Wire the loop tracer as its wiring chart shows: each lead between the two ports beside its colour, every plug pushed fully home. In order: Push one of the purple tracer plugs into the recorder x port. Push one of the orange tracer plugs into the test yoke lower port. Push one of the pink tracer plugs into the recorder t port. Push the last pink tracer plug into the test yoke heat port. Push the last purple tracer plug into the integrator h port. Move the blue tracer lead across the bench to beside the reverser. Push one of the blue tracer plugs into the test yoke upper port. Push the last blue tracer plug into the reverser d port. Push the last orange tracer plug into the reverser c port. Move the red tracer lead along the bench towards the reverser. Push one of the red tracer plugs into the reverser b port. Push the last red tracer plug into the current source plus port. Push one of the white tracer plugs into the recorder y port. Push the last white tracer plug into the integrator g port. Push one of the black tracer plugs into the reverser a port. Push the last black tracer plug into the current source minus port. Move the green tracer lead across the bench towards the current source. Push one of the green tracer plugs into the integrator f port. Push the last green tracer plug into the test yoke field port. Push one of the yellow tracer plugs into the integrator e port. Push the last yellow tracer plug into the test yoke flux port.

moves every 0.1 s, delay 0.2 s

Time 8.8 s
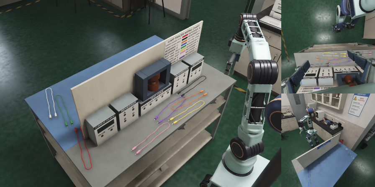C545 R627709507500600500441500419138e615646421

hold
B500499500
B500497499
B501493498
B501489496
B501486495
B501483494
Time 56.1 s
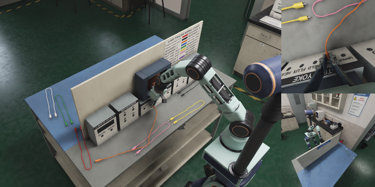C545 R522803526482596520425500433011e567672460

hold
hold
R500499500500500500500
hold
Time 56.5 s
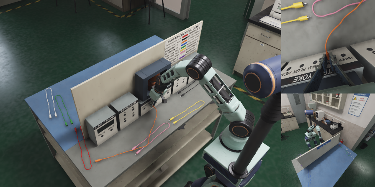C545 R522803526481596521425500434011e567671460

hold
hold
R501500499500500500515
R501500499500500500513
hold
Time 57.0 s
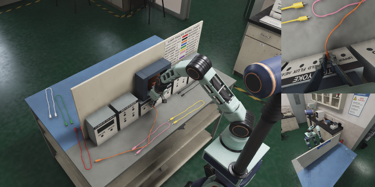C545 R522803526482596521425500434011e567671460

hold
R501495499500500500493
R503484494500499500500
R504477486500496500500
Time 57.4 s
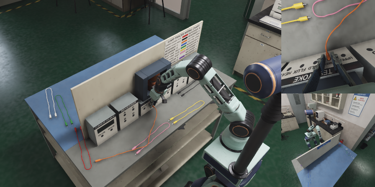C545 R523803526482596521425500434024e567671460

R500481474499489499500
R495489465499482499500
R491497459500478499500
R490502458500476500500
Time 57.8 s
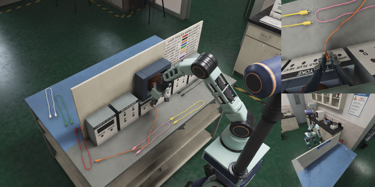C545 R524795520480596519431500428017e572665456

R488503458499475500500
R487502459499475500500
R486502460500476500500
R486502459500476500500
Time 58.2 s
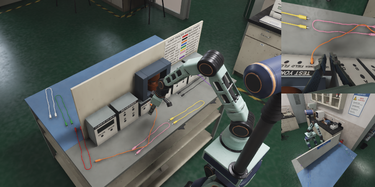C545 R519795502475596511460500408017e578661454

R486502459499475499500
R486503459499475499500
R485503459499475500500
R486502459500476500500e494503497
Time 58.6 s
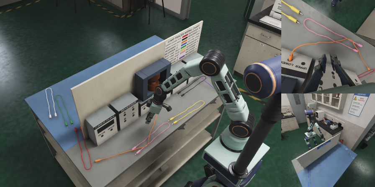C545 R513796484474596502496501400017e578660454

R486503460500476500500e492504495
R486504458499475500500e491506497
R486504461499476500500
R486503463500478500500
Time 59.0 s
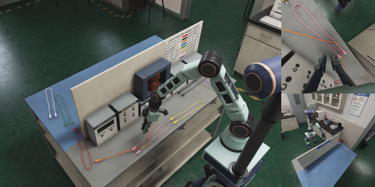C545 R507797466475597492532501405017e576661452

R489505467500481500500
R491507473500484500500
R493512482499489500500
R496513490499494500500
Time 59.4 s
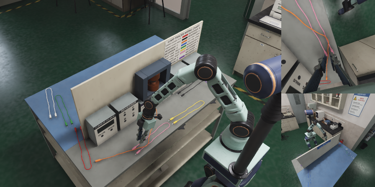C545 R501799450480597485562500421017e571664450

R498508496
hold
hold
hold
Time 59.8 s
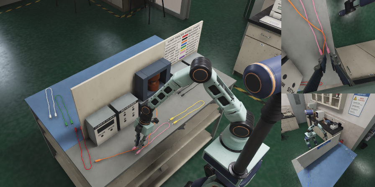C545 R499803445482597482570500429017e567668451

hold
R498501497502500498507
R494503494505500496500
R491506490507500493500
R489509489508500492500
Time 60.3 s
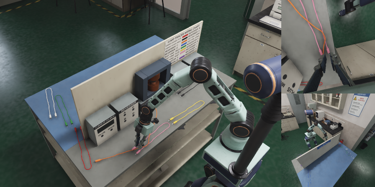C545 R499803445483597483570500429018e567668450

R489513490508500493500
R492517492507500494500
R496520495
R499521499501500499500
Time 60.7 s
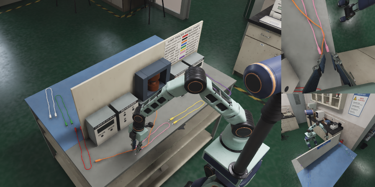C545 R494807440493600493570500429024e559673438

R503517504
R506511507
R509505508
R510502509
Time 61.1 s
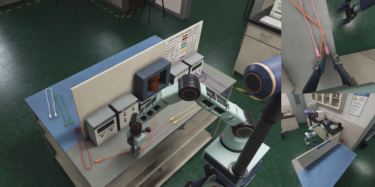C545 R494815440497600496570500429024e553679435

R508503507
R506504505
R504504504
hold
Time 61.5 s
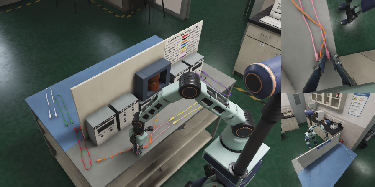C545 R497816443496600496570500429024e554678438

hold
hold
R503503503
R504501504
R504502504
